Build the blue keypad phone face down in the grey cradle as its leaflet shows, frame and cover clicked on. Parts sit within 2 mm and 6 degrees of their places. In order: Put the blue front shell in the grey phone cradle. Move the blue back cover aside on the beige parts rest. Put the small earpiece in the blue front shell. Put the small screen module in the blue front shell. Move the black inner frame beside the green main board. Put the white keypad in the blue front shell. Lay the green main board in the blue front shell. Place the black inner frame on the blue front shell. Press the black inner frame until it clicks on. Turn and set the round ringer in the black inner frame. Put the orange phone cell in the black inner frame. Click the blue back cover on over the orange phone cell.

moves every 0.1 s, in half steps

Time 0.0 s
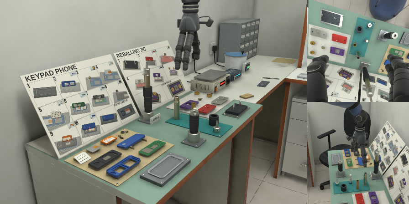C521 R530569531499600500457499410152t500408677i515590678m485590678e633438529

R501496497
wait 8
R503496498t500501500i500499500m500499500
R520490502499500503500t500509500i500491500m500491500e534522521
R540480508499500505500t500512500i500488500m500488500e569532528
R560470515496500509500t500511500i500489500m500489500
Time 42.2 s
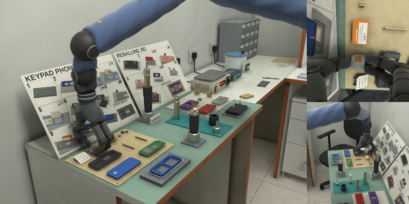C521 R441631470501600500580500440033t500471659i515527660m485527660e532497511

hold
Ri500495500m500495500
Rt500499500i500499500m500499500
Rt500501499i500499499m500499499
Rt500501498
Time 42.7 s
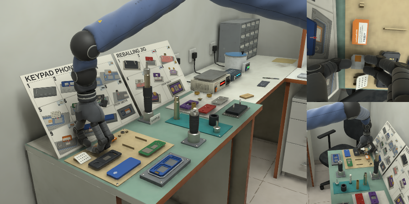C521 R441631470500600500580500440027t500474659i515524660m485524660e532497511

Rt500502498i500498499m500498499
Rt500502499
hold
hold
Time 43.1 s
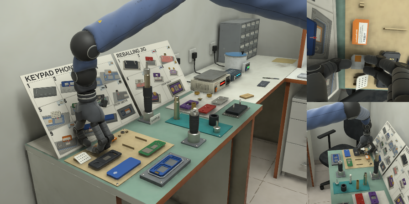C521 R441631470500600500580500440027t500474659i515524660m485524660e532497511

R501490497
R502482496
R514468492
R526458484
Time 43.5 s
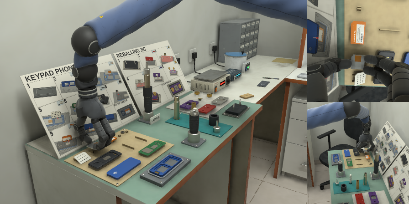C521 R443626469500600500580500440027t500474659i515524660m485524660e533495511

R544456473
R563460464500500500500e528472518
R576468456e529474520
R584476449e528482523
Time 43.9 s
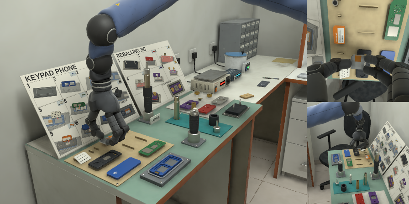C521 R457619461499600501580501440027t500474659i515524660m485524660e539488515

R589484446e525490522
R592490447e520496518
R592496447e517500516
R590500448e513502513
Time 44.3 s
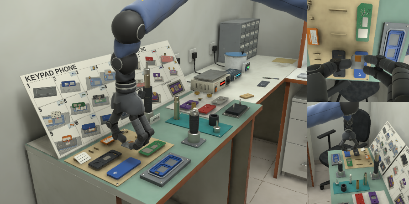C521 R477617449499600501580501440027t500474659i515524660m485524660e545485520

R588508449e508504509
R588514449e504508507
R579522452
R567528459
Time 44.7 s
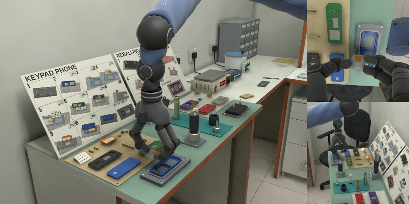C521 R495621439499600501580501440027t500474659i515524660m485524660e546486521

R546534472
R527536483
R512524493
R505512497
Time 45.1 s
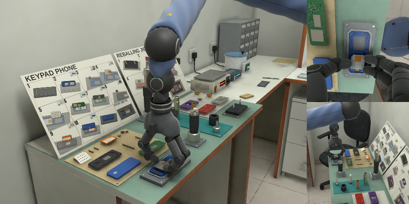C521 R500628436500600500580500440027t500474659i515524660m485524660e543492521

R501504497
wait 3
Rt500501500i500499500m500499500
Rt500500499i500499500m500499500
Rt500498500i500502500m500502500
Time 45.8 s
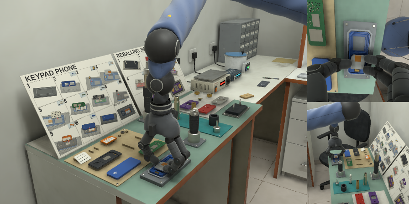C521 R500629436500600500580500440027t500474659i515524660m485524660e543492521

Rt500497500i500503500m500503500
Rt500498500
hold
hold
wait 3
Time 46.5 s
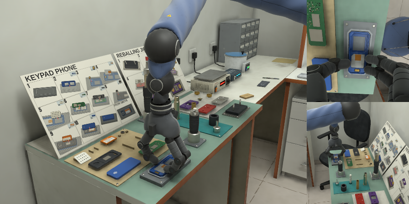C521 R500629436500600500580500440032t500472659i515527660m485527660e543492521

R501486497t500495500i500505500m500505500e503488498
R497474499501502502500
R483464503499510503500
R467460508498522504500
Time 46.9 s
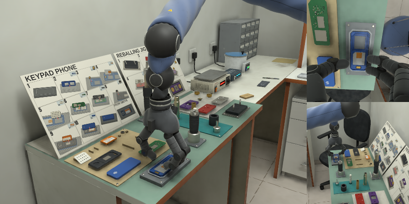C521 R498624437499600500578501437041t500467658i515531661m485531660e545489521

R448462515495538508500
R432468518493550511500
R424474521492558514500e517510520
R419480524493562516500e510510513
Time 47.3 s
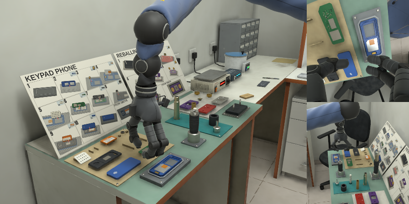C521 R484617441491600497551502414042t500467659i515531661m485531660e549489525

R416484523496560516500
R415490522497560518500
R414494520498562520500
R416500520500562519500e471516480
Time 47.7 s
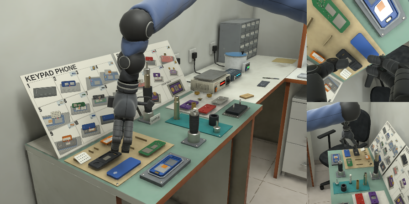C521 R465615447478598501506502400042t500467659i515531661m485531660e547492524

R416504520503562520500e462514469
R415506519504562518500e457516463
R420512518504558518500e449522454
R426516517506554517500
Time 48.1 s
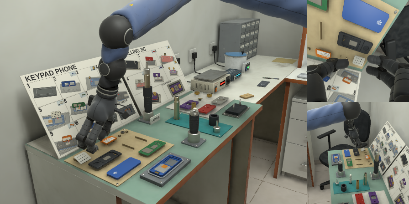C521 R448616451471595512466501406042t500467659i515531661m485531660e537495516

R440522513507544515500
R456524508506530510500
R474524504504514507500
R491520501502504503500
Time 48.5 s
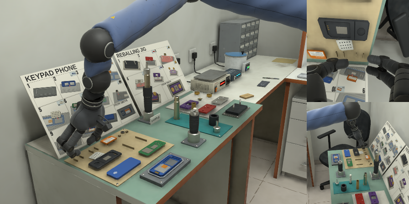C521 R435622455468592524440500420042t500467659i515531661m485531660e529500509

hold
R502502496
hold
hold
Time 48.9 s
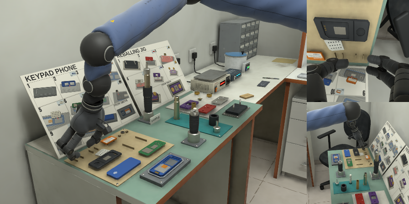C521 R435624455467591524440500420042t500467659i515531661m485531660e529502508

hold
R508498498499488498500t500498500i500502500m500502500
R515498498499474494500
R520498497495460489500e533494539
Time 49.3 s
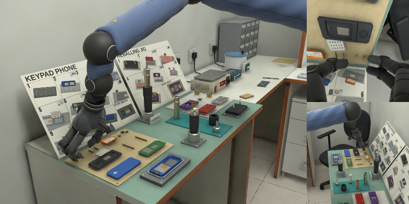C521 R437624455467592521447500415044t500466658i515533661m485533661e531501511

R523498495493446485500e538496543
R527496498494432483500e538498543
R531498497496422479500e532494534
R531498497497416476500e519486516
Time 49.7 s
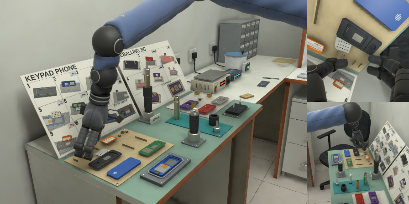C521 R443624454474596504494502400046t500465659i515533661m485533661e538499519

R532498495502414476500e502484496
R531498493504414476500e488476477
R530498491508418479500e477470462
R526496493510430482500e474470457
